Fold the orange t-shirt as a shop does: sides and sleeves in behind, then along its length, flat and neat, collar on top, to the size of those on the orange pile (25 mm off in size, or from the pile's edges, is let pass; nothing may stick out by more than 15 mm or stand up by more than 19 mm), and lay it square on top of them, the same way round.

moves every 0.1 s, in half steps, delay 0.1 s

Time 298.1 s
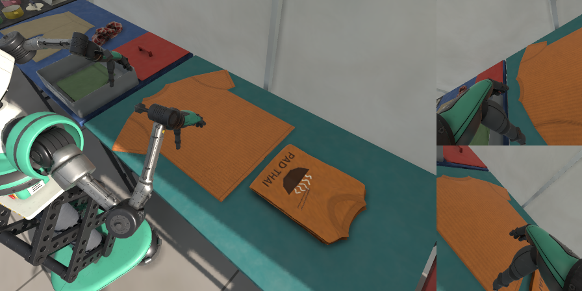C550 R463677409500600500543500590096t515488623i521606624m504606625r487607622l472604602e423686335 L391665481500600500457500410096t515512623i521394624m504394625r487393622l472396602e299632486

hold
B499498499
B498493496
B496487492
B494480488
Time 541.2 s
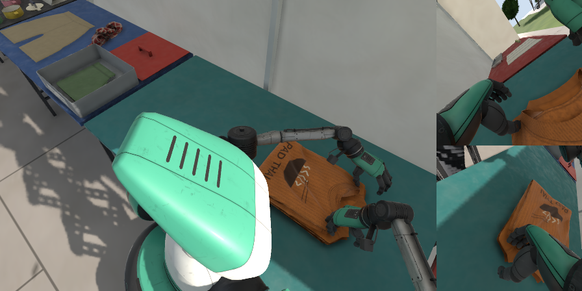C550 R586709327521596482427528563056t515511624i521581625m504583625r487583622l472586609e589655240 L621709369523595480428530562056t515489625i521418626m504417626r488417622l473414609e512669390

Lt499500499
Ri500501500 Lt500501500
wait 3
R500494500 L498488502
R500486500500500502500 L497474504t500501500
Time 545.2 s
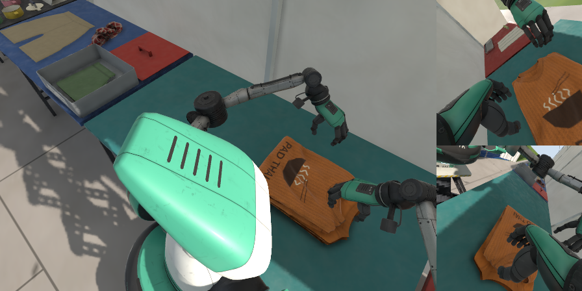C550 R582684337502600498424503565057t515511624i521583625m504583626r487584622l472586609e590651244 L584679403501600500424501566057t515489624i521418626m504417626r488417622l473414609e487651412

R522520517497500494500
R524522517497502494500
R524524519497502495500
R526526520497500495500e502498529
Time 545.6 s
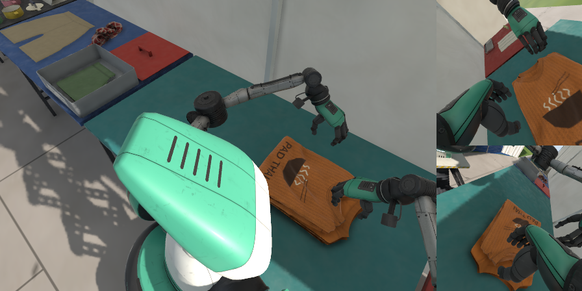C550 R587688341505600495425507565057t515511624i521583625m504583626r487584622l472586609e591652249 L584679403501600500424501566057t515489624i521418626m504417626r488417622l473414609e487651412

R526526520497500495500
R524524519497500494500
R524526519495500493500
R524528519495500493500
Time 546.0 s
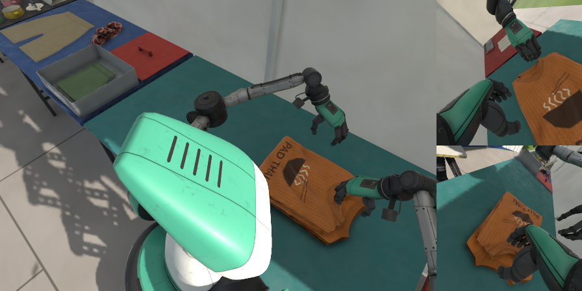C550 R592694345508599493425511565057t515511624i521583625m504583626r487584622l472586609e591652254 L584679403501600500424501566057t515489624i521418626m504417626r488417622l473414609e487651412

R524528519497500495500
R524526519497500494500
R524524519497500494500
R520524517497500494500
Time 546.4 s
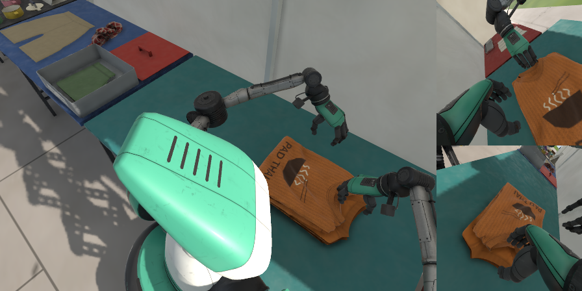C550 R597699349512599490426516565057t515511624i521583625m504583626r487584622l472586609e591653260 L584679403501600500424501566057t515489624i521418626m504417626r488417622l473414609e487651412

R514526512497500495500
R509524507497500495500
R504524503
R500520502
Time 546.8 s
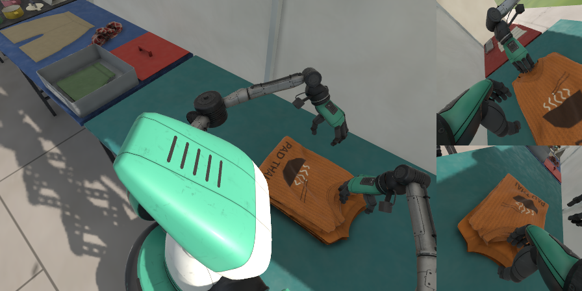C550 R600705352515598487426520564057t515511624i521583625m504583626r487584622l472586609e590655265 L584679403501600500424501566057t515489624i521418626m504417626r488417622l473414609e487651412

R500518500
R500512500
hold
hold
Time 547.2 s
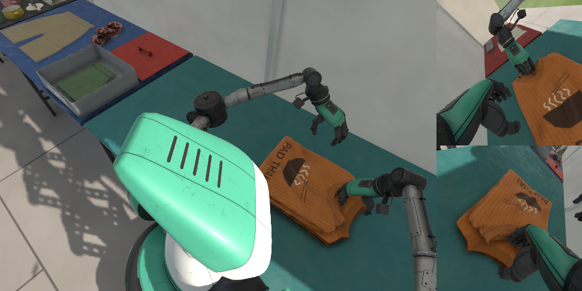C550 R601708352516598487426521564057t515511624i521583625m504583626r487584622l472586609e590656265 L584679403501600500424501566057t515489624i521418626m504417626r488417622l473414609e487651412

R500498500
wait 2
R498500502e501492506
R495500503498500500500
R494500503
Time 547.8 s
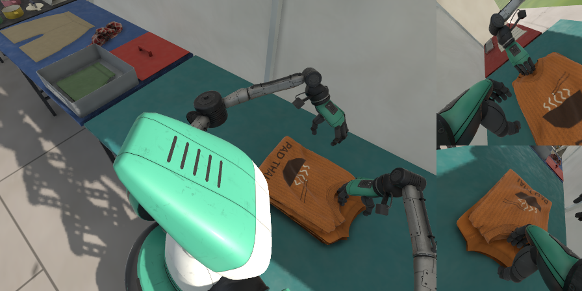C550 R601708352516598487426521564057t515511624i521583625m504583626r487584622l472586609e590656265 L584679403501600500424501566057t515489624i521418626m504417626r488417622l473414609e487651412

R493500505
R493500505
R493500505
R493500505
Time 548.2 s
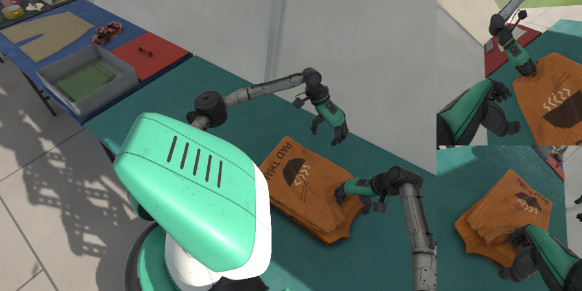C550 R599709353516598486426521564057t515511624i521583625m504583626r487583622l472586609e590656266 L584679403501600500424501566057t515489624i521418626m504417626r488417622l473414609e487651412

R493500505
R491500507
R491498507
R493498507
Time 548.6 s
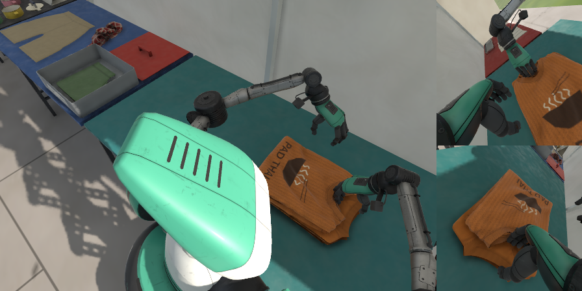C550 R598709354516598486426521564057t515511624i521583625m504583626r487583622l472586609e590656267 L584679403501600500424501566057t515489624i521418626m504417626r488417622l473414609e487651412

R493498505
R493500505
R494500503
R495500503
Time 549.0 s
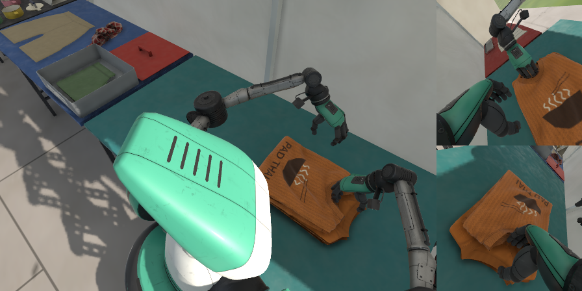C550 R597709355516598486426521564057t515511624i521583625m504582626r487583622l472586609e590656268 L584679403501600500424501566057t515489624i521418626m504417626r488417622l473414609e487651412

hold
hold
Rm500501499
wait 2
R500494500
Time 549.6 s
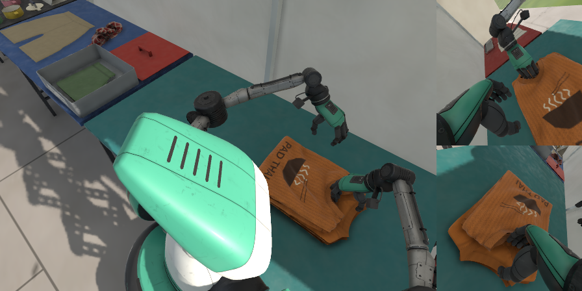C550 R596709356516598486426521564057t515511624i521583625m504583625r487583622l472586609e590656268 L584679403501600500424501566057t515489624i521418626m504417626r488417622l473414609e487651412

R502488498
R505484497m500501501
R505482495498500500500m500500501
R503482494
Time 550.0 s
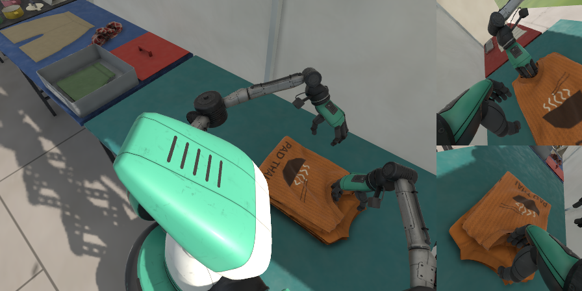C550 R597707355516598486426521564057t515511624i521583625m504584625r487583622l472586609e590655268 L584679403501600500424501566057t515489624i521418626m504417626r488417622l473414609e487651412

R501482496
R499484494 L505502495
R497486494498498498500 L512504489498500498500
R493488491 L516508484497500495500
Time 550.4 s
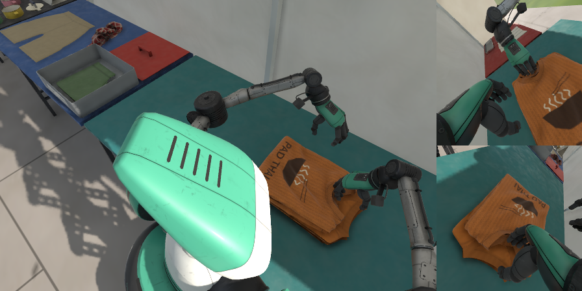C550 R597703354516598485426522564057t515511624i521583625m504583626r487583622l472586609e590654268 L585680402501600500424501566057t515489624i521418626m504417626r488417622l473414609e487651412

R489488490498500498500 L519508482495500495500
R484486488 L521510481495500495500
R482486485498500498500 L521512481495500493500
R478488483e502488482 L523514479495500493500
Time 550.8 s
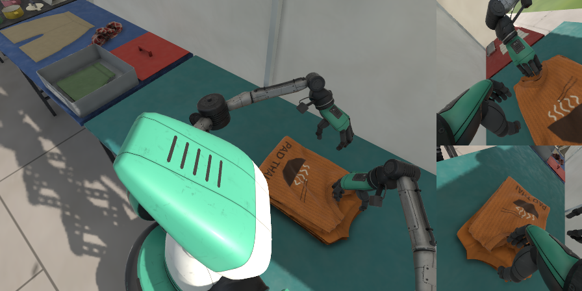C550 R595701352518597484427524564057t515511624i521583625m504583626r487583622l472586609e590653266 L589681399504600496425505565057t515489624i521418626m504417626r488417622l473414609e489653411

R476490483 L523514477495500493500
R476492483498500500500 L526516475493500493500
R476494483 L526518475493500491500
R476496483498500498500 L528520476493500491500
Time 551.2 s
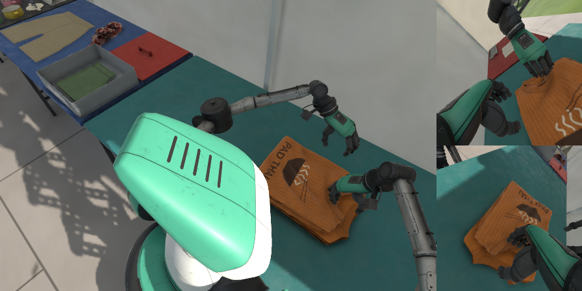C550 R590699348519597483427525563057t515511624i521583625m504583626r487583622l472586609e591651262 L594685394509599492425512565057t515489624i521418626m504417626r488417622l473414609e492656410

R476500481 L526522475495500493500e511512491
R476502481 L528522474495500493500e514510490
R474504480 L530522472495500493500
R474506480498500500500 L530524470493500493500
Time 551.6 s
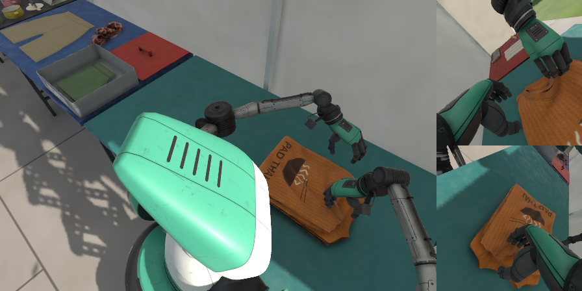C550 R585699345520596483427526563057t515511624i521583625m504583626r487583622l472586609e591651257 L600689388514598488426518565057t515489624i521418626m504417626r488417622l473414609e494658408

R478508481 L530524472493500493500
R480508485 L528524474495500491500
R484508488 L526526475495500491500
R489508490 L521526479495500493500
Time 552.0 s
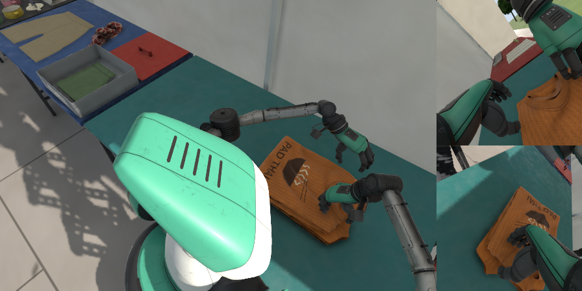C550 R581701341520596482427527563057t515511624i521583625m504583626r487583622l472586609e591651254 L606694383519597484427525564057t515489624i521418626m504417626r488417622l473414609e498662405

R493510493 L519528482495500495500
R495512495 L512526489497500495500
R496514497 L507526493497500495500
R498514498 L503526496
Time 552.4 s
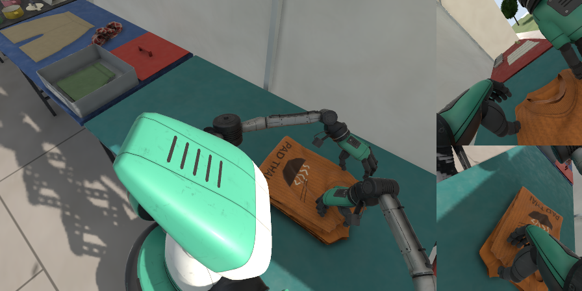C550 R580703340520596482427527563057t515511624i521583625m504583626r487583622l472586609e591652252 L610700379522596480428529563057t515489624i521418626m504417626r488417622l473414609e500667402

R498516498 L503526496
R500516498e500498500 L502524498
R500514500 L500522498
R500508500500500498500 L498514500
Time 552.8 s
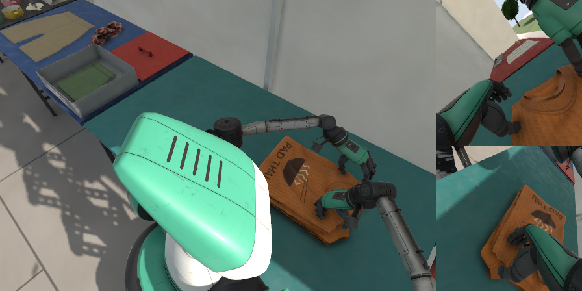C550 R580706339520596482427527563057t515511624i521583625m504583626r487583622l472586609e591653252 L610705379523595480428531563057t515489624i521418626m504417626r488417622l473414609e500670401

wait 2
L500500500
Lt501500501
R500500500
R500502500 L500502500
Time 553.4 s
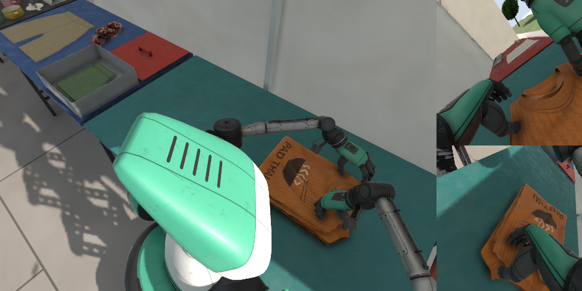C550 R579707339521596482427527563057t515511624i521583625m504583626r487583622l472586609e591653252 L610706379523595480428530563057t515490625i521418626m504417626r488417622l473414609e500671401

R500504498 L500504498t500499500
R502506498
R502506498 L502502498
L502502498
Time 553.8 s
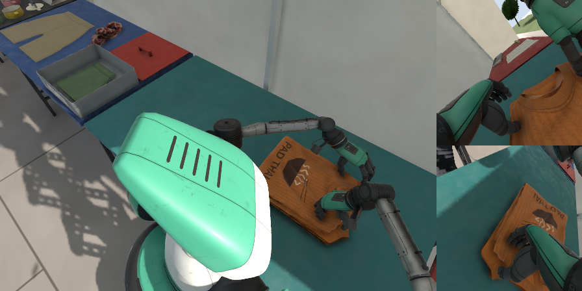C550 R580708339521596482427527563057t515511624i521583625m504583626r487583622l472586609e591653252 L610707379523595480428530563057t515489625i521418626m504417626r488417622l473414609e500671401

R500504498 L502504498
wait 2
R502504500 L500504500
Rm500500499 Lt501499499
R502504498
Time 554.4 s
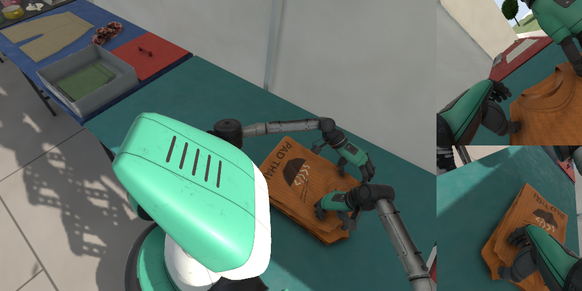C550 R580708339521596482427527563057t515511624i521583625m504583625r487583622l472586609e591654252 L610707379523595480428530563057t515490625i521418626m504417626r488417622l473414609e501671401

R502504498 L502504498
L502506498
R502506498
R503506496m500500501 L503504496
R503504496 L505504497t501498501
R505504495i501500500 L507504495
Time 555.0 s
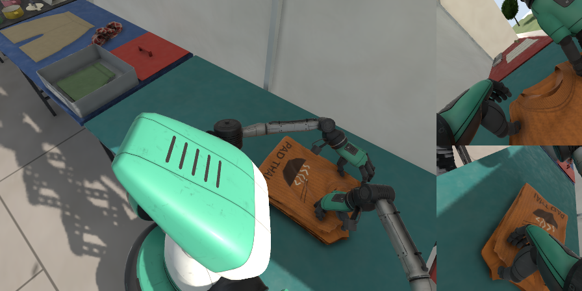C550 R580709339520596483427527563057t515511624i521583625m504583625r487583622l472586609e591654251 L610707378523595480428530563057t515490624i521418626m504417626r488417622l473414609e501671400

R505504493 L507504495
R505504493 L507506493
R505506493 L507504493t500496500
R505504491 L507504493
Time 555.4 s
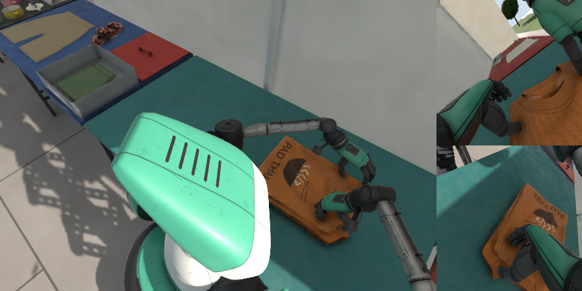C550 R580708338521596483427527563058t515511624i521584625m504584625r487583622l472586609e591654251 L611707378522595480428530563059t515492624i521418626m504417626r488417622l473414609e502671400

R505504491i500498500 L509504493t500495500
R505504491 L509504493
R503504490 L509504493t500495500
R506504489i500497500m501499500 L509502493t501496500
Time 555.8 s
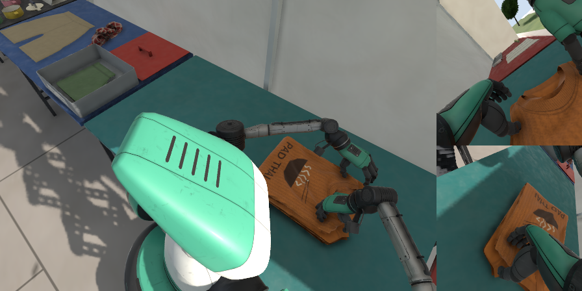C550 R580708337520596483427527563058t515511624i521584625m504584625r487583622l472586609e591654249 L612707377522595480428530563057t515490624i521418626m504417626r488417622l473414609e503671399

R506504489 L509502493t501496500
R505504491m501498500 L509502491
R505504491 L507502493
R505504491i500497501 L507502493
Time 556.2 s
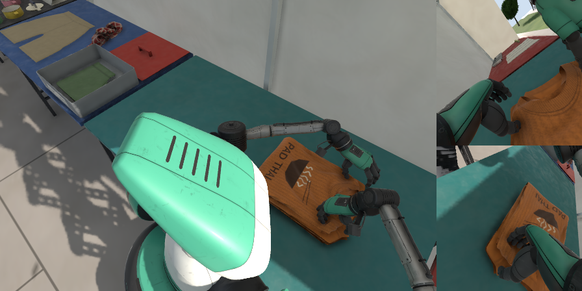C550 R581708336520596483427527563058t515511624i521584625m505583625r487583622l472586609e591654248 L614707376522595480428530563056t515489624i521418626m504417626r488417622l473414609e504670398

R505504491m499499500 L509504493t500497500
R503504490i500496501 L509502493
R505504491 L507502493
R505504491 L507502493t500498500
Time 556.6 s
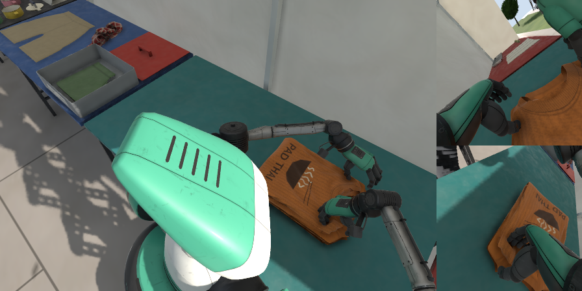C550 R582708335520596483427527563057t515511624i521584626m504582625r487583622l472586609e590654247 L615707375523595480428530563056t515488624i521418626m504417626r488417622l473414609e506670396

R505504491 L507504495
Ri501496499m500500501 L507502495
R503504492m500501500 L507502495t500499500
R503504492
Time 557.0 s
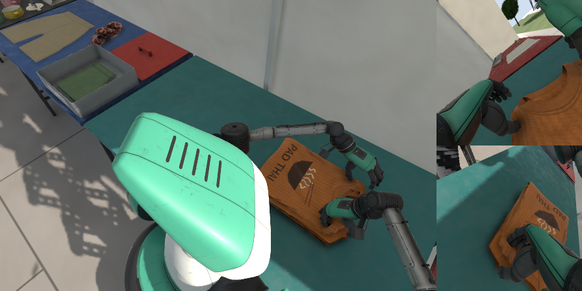C550 R582708334520596483427527563056t515511624i521582626m504582625r487583622l472586609e590654246 L616707374523595480428530563056t515488624i521418626m504417626r488417622l473414609e507670395

R503504494498500500500 L505502497
Ri501500500 L502502498t499500500
hold
Ri500501500
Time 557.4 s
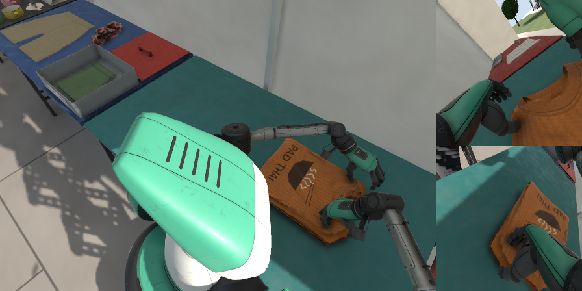C550 R582708333520596482427527563056t515511624i521581625m504583625r487583622l472586609e590654245 L617707373523595480428530563056t515489624i521418626m504417626r488417622l473414609e507670395

hold
Ri500501500m501500500
hold
Ri500502501m501500501
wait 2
Ri500502500 Lt499500501
hold
Ri500503500 Lt499500500
Ri500503500
hold
Rm500500499
R500498498 L500494500
R500490498500500500500 L500482502
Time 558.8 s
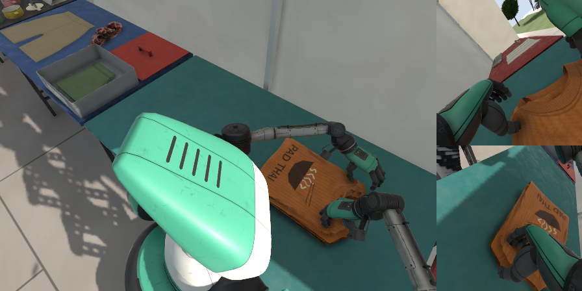C550 R582708333520596482427527563057t515511624i521582626m504583626r487583622l472586609e590654245 L617707373523595480428530563057t515489625i521418626m504417626r488417622l473414609e507670395

R500482500502500502500i500503499 L498470502
R500476500 L495464503502500500500
R500474500502502502500i501500500 L491460505504500503500
R500472500502502502500i500498500 L488458511505498505500t501500500
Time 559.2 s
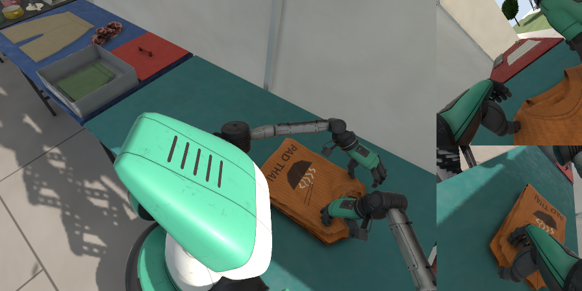C550 R583706333519597483427526563058t515511624i521585625m504583625r487583622l472586609e590653245 L616703374522595480428530563057t514489625i521418626m504417626r488417622l473414609e507668396

R504470503503500505500 L482460514505500507500
R507468505505500505500 L477458521507500507500
R515470508505500507500 L470460528507500507500
R521470511505500507500 L465458533507500509500
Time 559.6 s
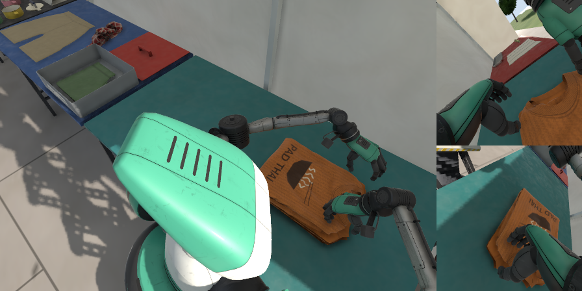C550 R583700333517597485426522564057t515511624i521583625m504583625r487583622l472586609e590652244 L613695377519597484427524564057t515489625i521418626m504417626r488417622l473414609e505663399

R524472515507500507500 L461464535507500509500e479470523
R524474517507500507500 L461466537507500509500
R526480516507500507500 L459472537507500509500
R524486517505500507500 L461476535505500509500
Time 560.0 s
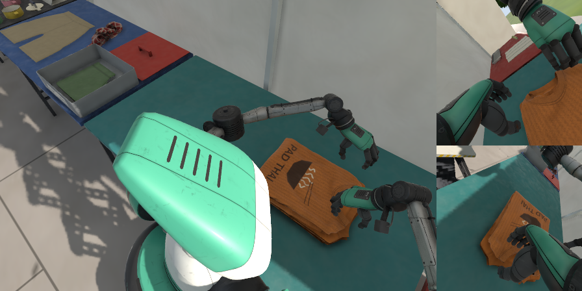C550 R588694336512599490426516565057t515511624i521583625m504583625r487583622l472586609e590652246 L605687384513599490425517564057t515489625i521418626m504417626r488417622l473414609e500658403

R524488519505500507500 L461480535505500507500
R523488521505500507500e501494520 L461482535505500507500
R525490522505500505500 L459484533505500507500
R525490522505500505500 L461484533505500507500
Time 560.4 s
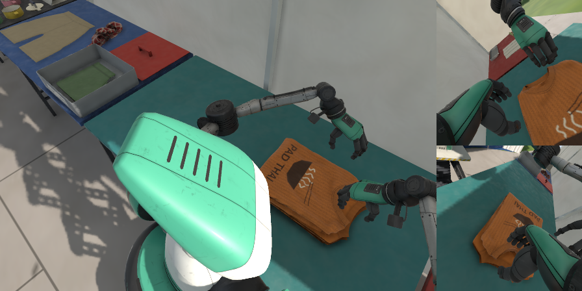C550 R593691340507600493425509565057t515511624i521583625m504583625r487583622l472586609e591652250 L597683391508599493425511565057t515489625i521418626m504417626r488417622l473414609e495655407

R523494521505500505500 L461486533505500507500
R522494519505500505500 L463488531505500507500
R520496519503500505500 L466494528505500505500e474488515
R520496519504500503500 L468496526503500505500
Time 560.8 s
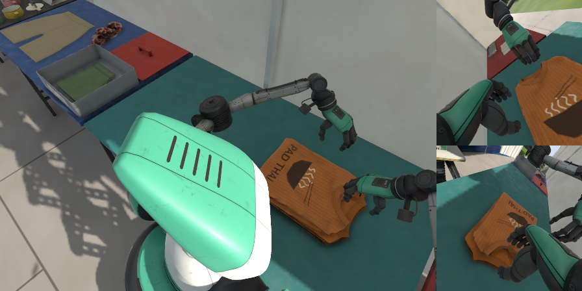C550 R597690345503600497425504566057t515511624i521583625m504583625r487583622l472586609e591652255 L589680398504600497424505565057t515489625i521418626m504417626r488417622l473414609e490654410

R516498518504500503500 L471496522503502505500
R514498516504500503500 L475496521
R509500509 L482498514502500502500
hold
